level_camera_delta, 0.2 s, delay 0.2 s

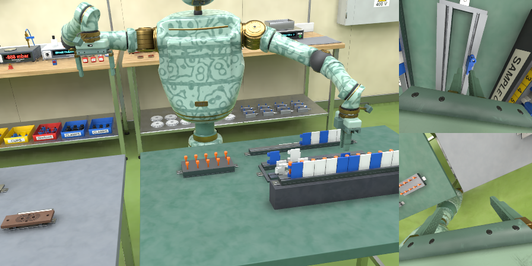R -405 351 1391, 0 100 0, -100 0 6, 110. L 501 641 1255, -1 100 0, 11 0 -99, 16. Camera 1590, -2 41 91, 100 6 0

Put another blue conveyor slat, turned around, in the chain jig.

R500500500500500500500 L503500493500497499500
